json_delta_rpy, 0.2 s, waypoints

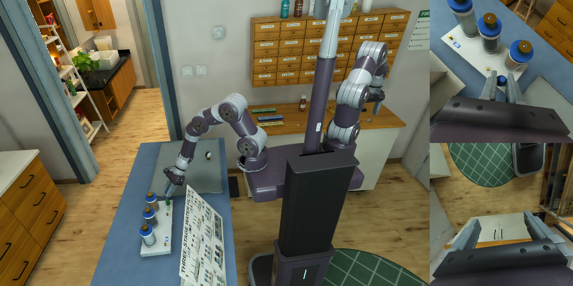R 296 -420 426, 0 0 -100, 0 100 0, 94. L 191 625 138, -31 54 -78, 86 51 1, 22. Base. Camera -752 416 1111, 81 -5 -59, -11 -99 -6

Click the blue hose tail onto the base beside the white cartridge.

{"right": {"position": {"x": 0.1, "y": -0.3, "z": -0.2}, "rotation": {"roll": -0.1, "pitch": 0.1, "yaw": 0.0}}, "left": {"position": {"x": -33.2, "y": 1.5, "z": 1.2}, "rotation": {"roll": 0.0, "pitch": 0.0, "yaw": 9.5}, "grip": 0.00}, "base": {"forward": -0.1, "left": 0.2, "turn_left": 0.0}}
